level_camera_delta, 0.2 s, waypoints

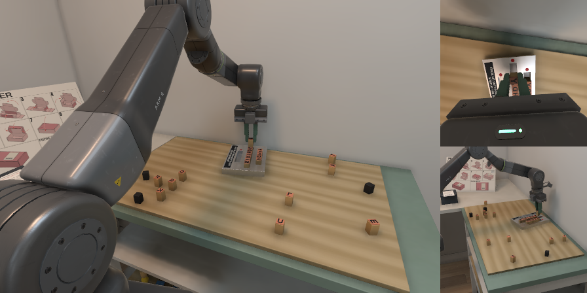R 99 344 841, 2 99 10, 98 0 -21, 17. Camera 423, -2 41 91, 100 4 0

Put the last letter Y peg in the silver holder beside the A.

R499511500500500500483
